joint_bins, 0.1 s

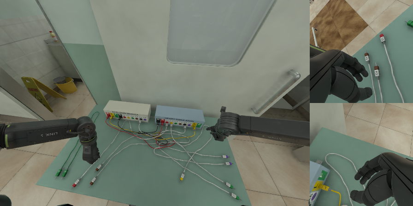R joints 101 70 -129 127 -126 70 3, 433 -310 172, 48 35 -80, -22 -84 -50, 19, tips 13 23 104, 20 55 106, 5 55 105, -8 34 55, -18 33 50. L joints 90 68 -125 118 -89 75 43, 323 314 117, 24 -3 -97, 97 -7 24, 19, tips 12 -23 104, 20 -55 105, 5 -55 105, -8 -34 55, -18 -32 50. Torso joints 802. Base. Camera 134 0 695, 70 0 -71, 1 -100 0

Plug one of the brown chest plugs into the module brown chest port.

128 128 128 128 128 128 128 61 128 128 128 128 128 128 128 128 128 128 128 128 128 128 128 126 130 129 126 133 126 136 61 128 128 128 128 128 128 128 128 128 128 128 128 128 128 128 128 128 128 128
